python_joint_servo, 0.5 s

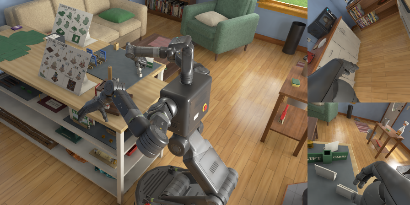R joints 93 34 -93 64 58 -111 154, 596 -385 94, 26 -17 -95, -55 -84 0, 16, tips 15 32 124, 23 62 125, 6 62 125, -10 40 66, -21 39 60. L joints 61 124 -25 135 98 -78 56, 277 429 292, 0 0 -100, -86 -51 0, 96, tips 15 12 123, 21 -106 124, 4 -106 125, -13 -107 122, -28 -104 102. Torso joints 233. Base. Camera -480 1151 1183, 41 -68 -60, -83 -56 7
right.servo_j([1.626, 0.596, -1.619, 1.117, 1.016, -1.945, 2.693])
right.gripper.move(0.016)
right.move_thumb(0.015, 0.032, 0.124)
right.move_index(0.023, 0.062, 0.125)
right.move_middle(0.006, 0.062, 0.125)
right.move_ring(-0.010, 0.040, 0.066)
right.move_little(-0.021, 0.039, 0.060)
left.servo_j([1.060, 2.167, -0.439, 2.352, 1.709, -1.356, 0.977])
left.gripper.move(0.096)
left.move_thumb(0.015, 0.012, 0.123)
left.move_index(0.021, -0.106, 0.124)
left.move_middle(0.004, -0.106, 0.125)
left.move_ring(-0.013, -0.107, 0.122)
left.move_little(-0.028, -0.104, 0.102)
torso.move(0.233)
base.move(0.000, 0.000, 0.000)

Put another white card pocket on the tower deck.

right.servo_j([1.582, 0.590, -1.619, 1.103, 1.000, -1.910, 2.708])
right.move_middle(0.006, 0.062, 0.124)
